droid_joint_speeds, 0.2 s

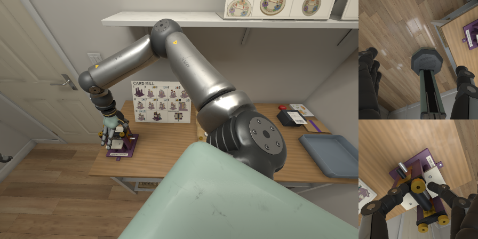R joints 112 29 -125 94 -62 18 57, 571 -181 179, 0 4 -100, -13 99 4, 31, tips 0 -26 145, 23 95 135, 0 23 147, -23 94 137. L joints 133 21 -130 83 -73 41 -125, 594 192 372, 0 0 -100, 0 -100 0, 126, tips 0 76 145, 23 -74 147, 0 -74 147, -23 -74 147. Torso joints 819. Base. Head -54 48. Camera 103 -64 703, 39 -54 -75, -81 -59 0

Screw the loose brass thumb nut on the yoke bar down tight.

[0.00, -0.05, -0.03, -0.06, -0.02, 0.09, -2.09, 0.74, 0.000, 0.000, 0.000, 0.000, 0.009, -0.005, 0.000, 0.005, 0.002, 0.000, 0.000, 0.000, 0.00, 0.00, 0.00, 0.00, 0.00, 0.00, 0.00, 0.00, 0.000, 0.000, 0.000, 0.000, 0.000, 0.000, 0.000, 0.000, 0.000, 0.000, 0.000, 0.000, -0.002, 0.000, 0.000, 0.00, 0.00, 0.00]
